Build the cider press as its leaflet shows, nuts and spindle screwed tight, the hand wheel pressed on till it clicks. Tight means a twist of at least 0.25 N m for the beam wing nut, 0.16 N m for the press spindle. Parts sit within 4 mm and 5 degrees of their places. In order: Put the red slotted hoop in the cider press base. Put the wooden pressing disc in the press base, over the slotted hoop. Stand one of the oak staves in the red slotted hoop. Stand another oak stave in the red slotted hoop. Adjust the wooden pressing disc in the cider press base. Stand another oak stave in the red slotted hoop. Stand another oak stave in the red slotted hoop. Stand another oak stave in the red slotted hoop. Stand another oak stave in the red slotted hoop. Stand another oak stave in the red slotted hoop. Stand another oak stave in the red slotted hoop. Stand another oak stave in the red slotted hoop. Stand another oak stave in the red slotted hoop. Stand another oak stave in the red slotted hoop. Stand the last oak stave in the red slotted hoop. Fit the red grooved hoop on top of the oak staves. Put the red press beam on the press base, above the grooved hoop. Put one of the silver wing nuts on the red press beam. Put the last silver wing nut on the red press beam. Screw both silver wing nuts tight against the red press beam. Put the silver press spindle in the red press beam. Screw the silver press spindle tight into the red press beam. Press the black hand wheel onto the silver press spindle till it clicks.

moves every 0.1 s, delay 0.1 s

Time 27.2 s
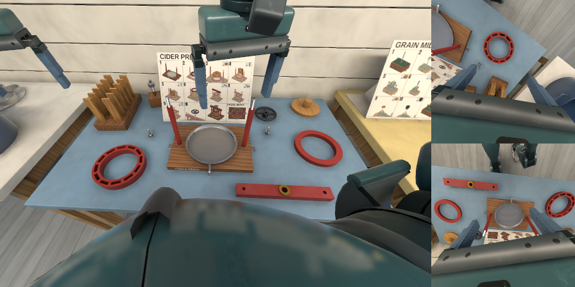C551 R510549313500600500404500472110e584506317 L403552328499600500404499472110e383510257 E484551

hold
B500498499
B501494495
B502489489
B502483483
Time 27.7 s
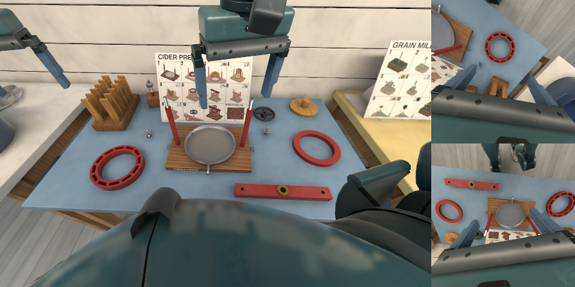C551 R510549313500600500404500472110e583506317 L403552328499600500404499472110e382510256 E484551

B502478479
B503474475
B503470471
B503467468
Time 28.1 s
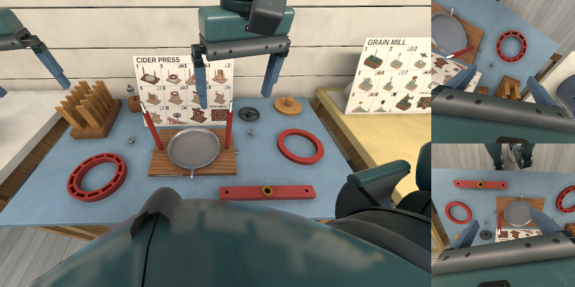C551 R510549313500600500404500472110e582506317 L403552328499600500404499472110e381510255 E484551

B504465466
B504464466
B504464466
B503465466
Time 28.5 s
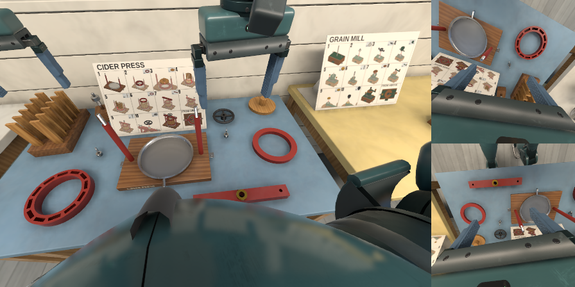C551 R510549313500600500404500472110e581506317 L403552328499600500404499472110e381510254 E484551

B503467467
B503469470
B503473474
B503477477
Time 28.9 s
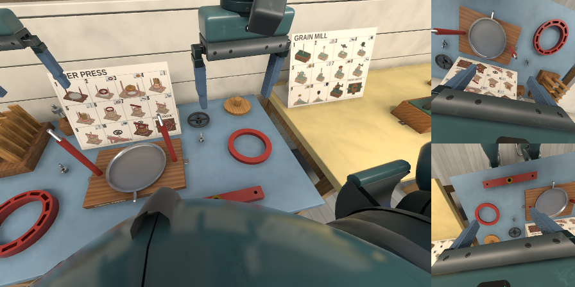C551 R510549313500600500404500472110e582506317 L403552328499600500404499472110e381510255 E484551

B502481481
B502486487
B501492493
hold
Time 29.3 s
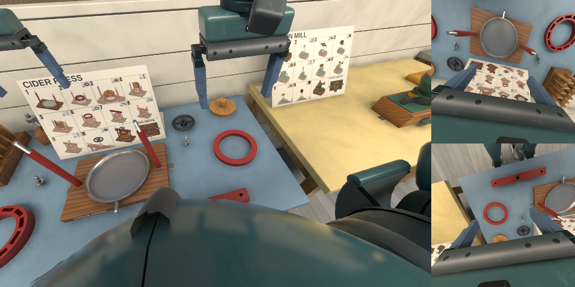C551 R510549313500600500404500472110e583506317 L403552328499600500404499472110e382510256 E484551

hold
hold
hold
hold
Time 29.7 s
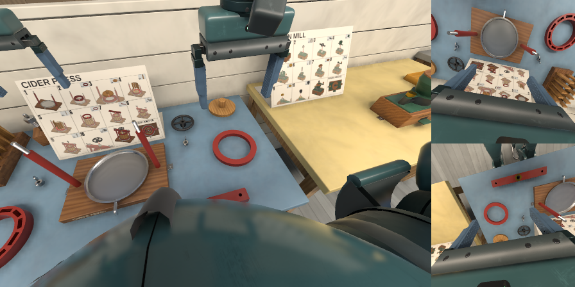C551 R510549313500600500404500472110e584506317 L403552328499600500404499472110e383510257 E484551

hold
hold
E512500
E539500
E572500
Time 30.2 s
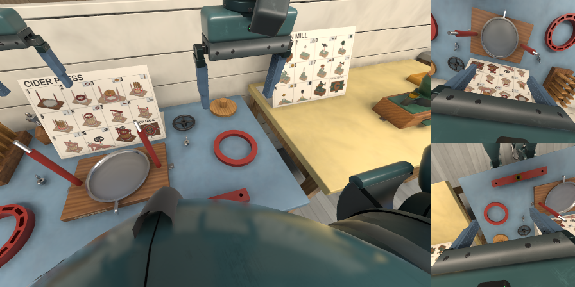C551 R512549313500600500403500474110e586506314 L405552330499600500403499474110e383510260 E485551

E595500
E600500
E582500
E550500
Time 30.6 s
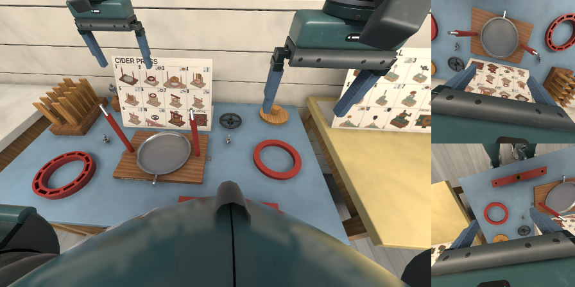C551 R541549303500600500401500512110e611506277 L449552359499600500401499512110e402510302 E507551

hold
hold
hold
hold
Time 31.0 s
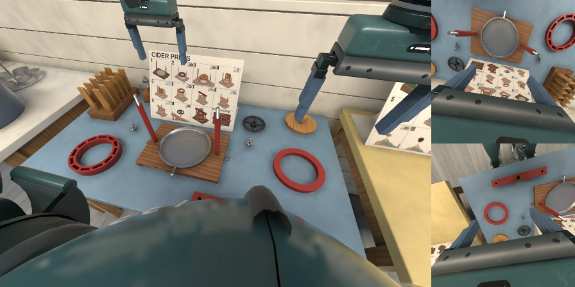C551 R549549298500600500403500524110e615506263 L464552364499600500403499524110e411510313 E514551

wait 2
R500501500 L500501500
R500507500e500507500 L500507500e500507500
R500515500e500515500 L500515500e500515500
R500521500e500521500 L500521500e500521500
R500522500e500522500 L500522500e500522500
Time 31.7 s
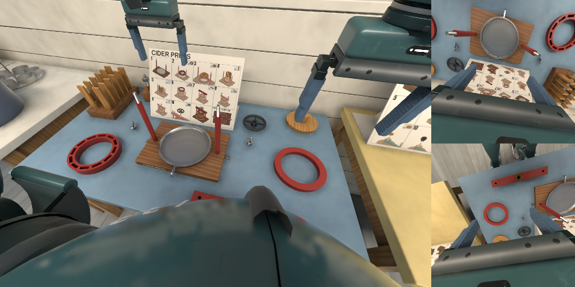C551 R549549297500600500403500524110e615506263 L465552364499600500403499524110e411510313 E514551

R500519500e500521500 L500519500e500521500
R500512500e500514500 L500512500e501514500
R500505500
hold
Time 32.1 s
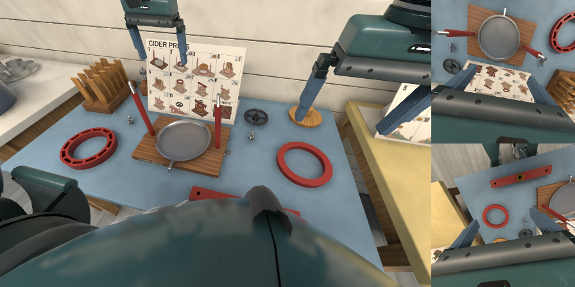C551 R549549297500600500403500524110e615506263 L465552364499600500403499524110e411510313 E514551

hold
hold
hold
R507508512503500499460 L485501509500496500460
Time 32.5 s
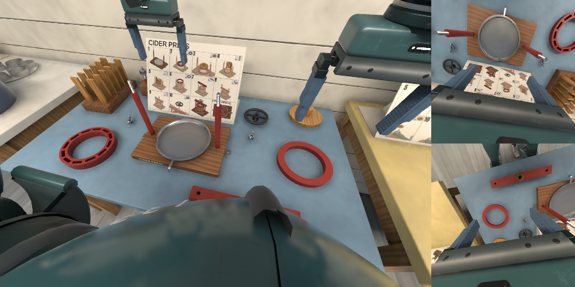C551 R549549297500600500403500524110e615506263 L465552364499600500403499524110e411510313 E514551

R515516527506500499460 L469501518500492500460
R522523539508500498460 L454506523500488500460
R526526546510501497465e507515501 L445511523500485500460
R528529549511501497500e506516502 L443522516500483500460
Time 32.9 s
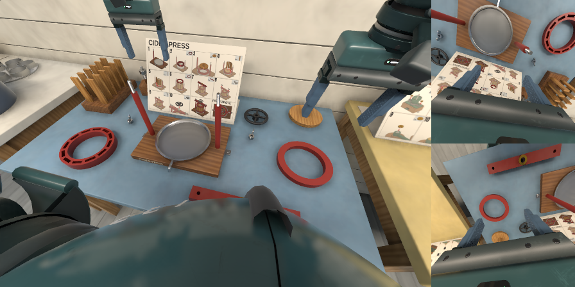C551 R556556310503600509403500524083e617511264 L449554372499600500401499511088e408512312 E514551

R529529551511500497500e505516503 L446532506500483500467
R529529551511500497500e504517504 L452541496500484500500
R529528550512500497500e503517505 L457547488501484500500
R529529550512500497500e502518506 L461550483500485500500
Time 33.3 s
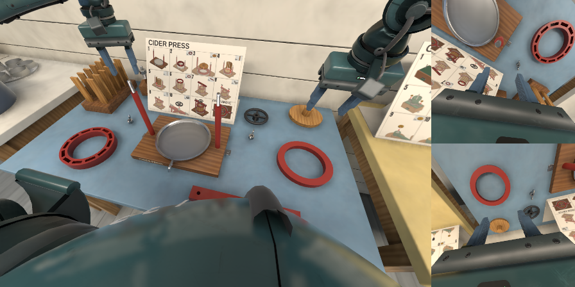C551 R568569332506597525403500524062e619518265 L427569373500600500401500486052e397520307 E514551

R529529551512500497500e499518509 L463550482500486500500
R529529551512500497500e497516510 L464551482500486500500
R529528550512500497500e496517511 L464551481500485500500
R529527550512500497500 L463551481500485500500
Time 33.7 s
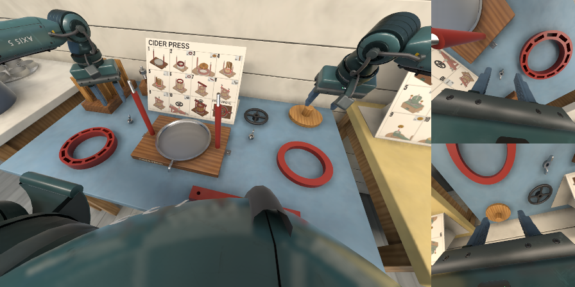C551 R581581354510591540403500524062e619525269 L411591365500600500407500464050e384530296 E514551

R529528550512500497500 L465548482500486500500
R529528550512501497500 L472539486500489500500
R528527550512501497500 L481526491500493500500
R528527550512500497500 L490514495500496500500
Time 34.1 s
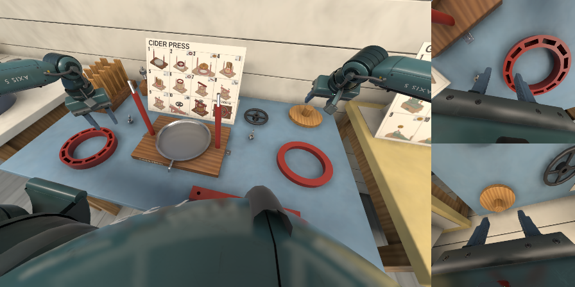C551 R593594375514583555403500525062e615535275 L397610358500600500415500448050e378537288 E514551

R527526547511500497500 L496505498
R521520536509500498500
R514513525507500499500 L500500500
R507506514
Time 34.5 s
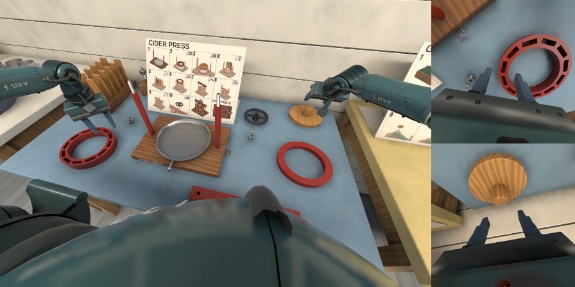C551 R603604393516574565403500524062e607545284 L395612357500600500416500446050e378538286 E514551

R502501506502500500500
R500499502
hold
hold
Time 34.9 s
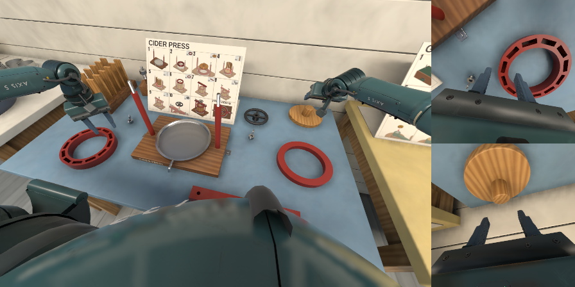C551 R604605395516572567403500524062e604547286 L395612357500600500416500446050e378538287 E514551

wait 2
L499514499
L498527499
L498530499
L500523500
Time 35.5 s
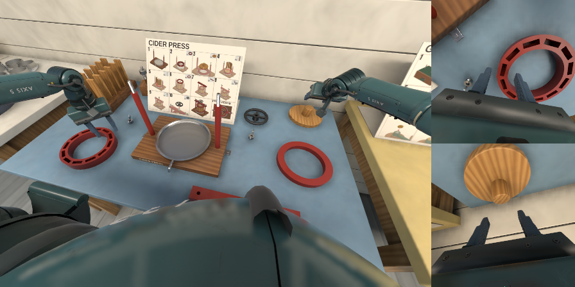C551 R604605396516572567403500524062e604547286 L395618356500600500416500446050e378539288 E514551

L500513500
hold
hold
L500500500500501500460
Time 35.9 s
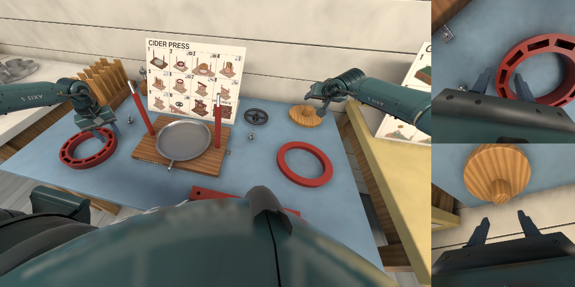C551 R604605396516572567403500524062e604547286 L395624356500600500416500446050e379540289 E514551

L500500500500501500460
L500500500500500500460
L500500500500500500460
hold
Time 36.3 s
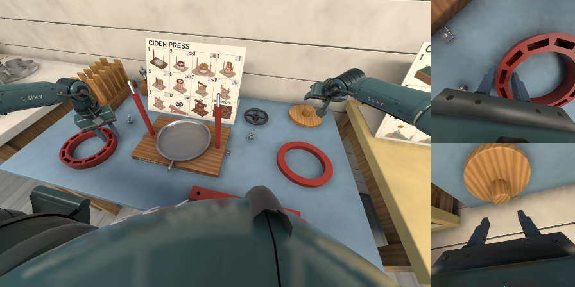C551 R604605396516572567403500524062e604547286 L395624356500600500416500446032e379540289 E514551

hold
hold
hold
L500482500
L503463498500499500500
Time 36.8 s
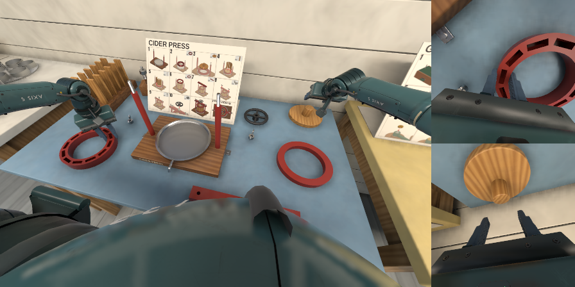C551 R604605396516572567403500524062e604547286 L395624356500600500416500446025e379540289 E514551

L512448493500497501500
L524444486499495501500
L539459478499491501500
L552478470499488501500
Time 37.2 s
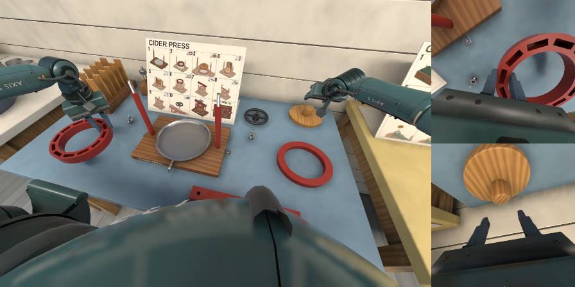C551 R604605395516572567403500524062e604547285 L400606353501600501418501442026e376539283 E514551

L557491466499487501500
L559496467498487501500
L562500477498486501500e514490527
L565502489498485501500e523485542
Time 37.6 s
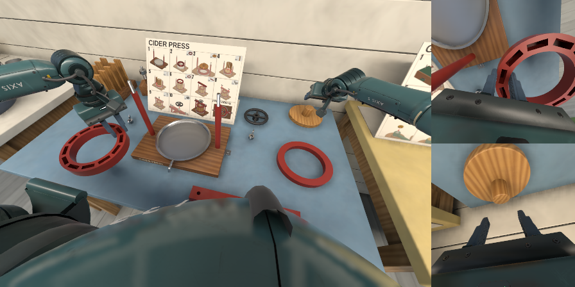C551 R604605396516572567403500524062e604547286 L424601340501600501431501427025e376539282 E514551

L562503509498484501500e535482553
L558505526498484501500e545483557
L551506541499485501500e550488553
L546507548499486500500
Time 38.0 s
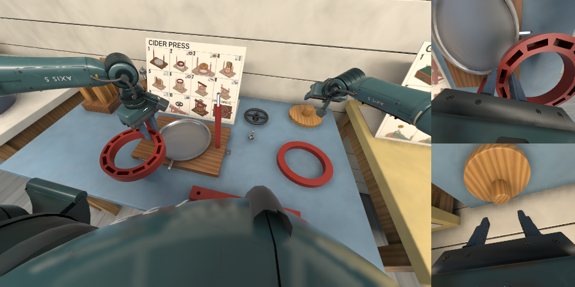C551 R604605395516572567403500524062e604547285 L450603343500600501451501413026e389532302 E514551

L544507552499487500500
R500500500 L541507550499488501500
L533508539499491500500
L521508525500494500500
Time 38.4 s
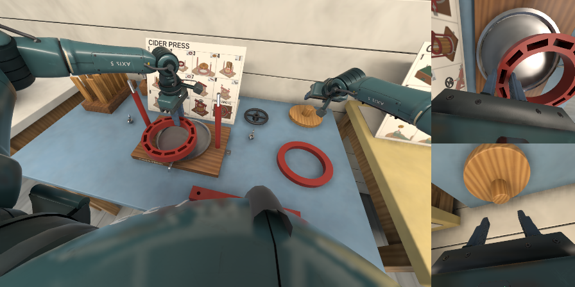C551 R604605395516572567403500524062e604547285 L468607365500600500470500405026e411532320 E514551

L510504512500497500500
L505500505
hold
L500497500497500501500
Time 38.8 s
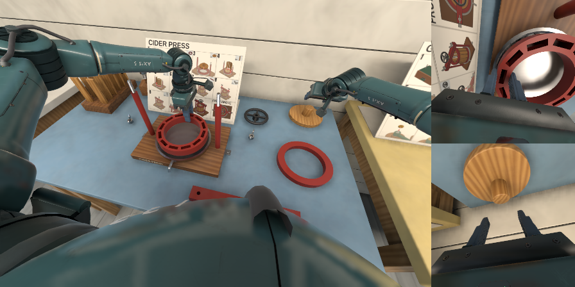C551 R604605395516572567403500524062e604547285 L474610372500600502476502403026e419535324 E514551

hold
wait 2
L500498499
hold
R499506500 L499502498497499501500
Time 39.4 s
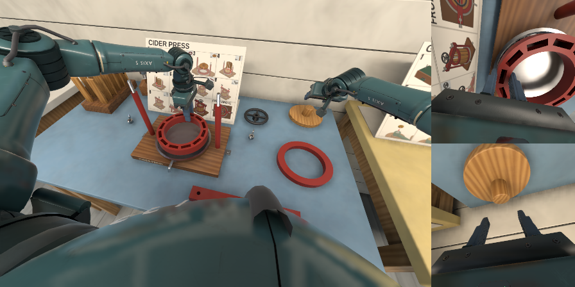C551 R604605396516572567403500524062e604547285 L474610372500600501476501403026e420535324 E514551

R498516499 L498509497495499502500
R497525499 L498514497495500502500
R498528499 L499514498
R499525499 L499508499
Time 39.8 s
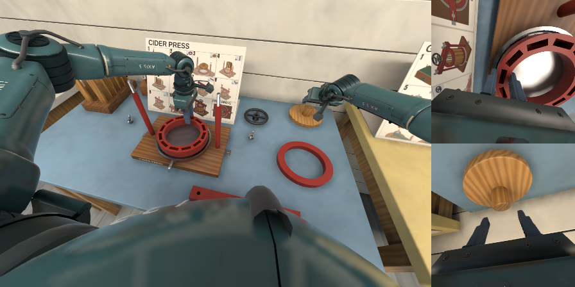C551 R604611395516572567403499524062e603550286 L474614371498600497476497403026e421537325 E514551

R500520499500500499500
R500514499 L500499499
R500506500
hold
